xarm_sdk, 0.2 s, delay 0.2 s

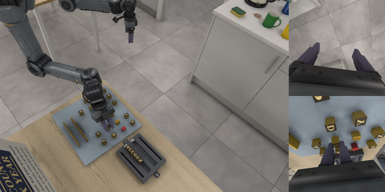R 335 -588 44, 19 -38 -91, 89 45 0, 19. L 545 19 75, 0 0 -100, 0 100 0, 94. Base. Camera 329 -1063 932, 19 56 -80, 97 -23 7
right.set_servo_cartesian([335.4, -588.0, 43.5, 179.9, 25.0, 116.7])
right.set_gripper_position(174)
left.set_servo_cartesian([545.3, 18.6, 74.8, 180.0, 0.0, -180.0])
left.set_gripper_position(850)
base.move(0.0, 0.0, 0.0)

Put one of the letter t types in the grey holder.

right.set_servo_cartesian([358.2, -626.9, 84.4, 178.7, 24.9, 117.4])
right.set_gripper_position(102)
left.set_servo_cartesian([545.2, 18.0, 74.7, 180.0, 0.0, -180.0])
base.move(0.2, 0.1, 0.0)
